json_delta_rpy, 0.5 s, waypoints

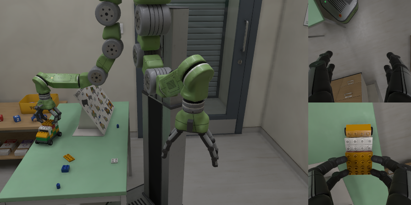R 403 -402 821, 0 0 -100, 71 -70 0, 52, tips 19 -35 136, 18 34 136, -18 34 136, -18 -35 136. L 177 556 1066, 0 0 -100, -65 76 0, 126, tips 18 74 147, 18 -74 147, -18 -74 147, -18 74 147. Base. Camera 611 1027 1507, -50 -77 -40, -84 55 0

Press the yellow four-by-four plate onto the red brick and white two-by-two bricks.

{"right": {"position": {"x": -8.4, "y": 4.4, "z": -29.5}, "rotation": {"roll": 0.7, "pitch": 0.8, "yaw": 0.0}, "grip": 0.30, "thumb": {"thumb_x": 0.0, "thumb_y": 11.6, "thumb_z": -3.8}, "index": {"index_x": 0.0, "index_y": -17.5, "index_z": -5.6}, "middle": {"middle_x": 0.0, "middle_y": -16.5, "middle_z": -4.5}, "ring": {"ring_x": 0.0, "ring_y": 17.7, "ring_z": -4.6}}, "left": {"position": {"x": -0.4, "y": -0.2, "z": 0.3}, "rotation": {"roll": 0.1, "pitch": 0.1, "yaw": 0.0}}}
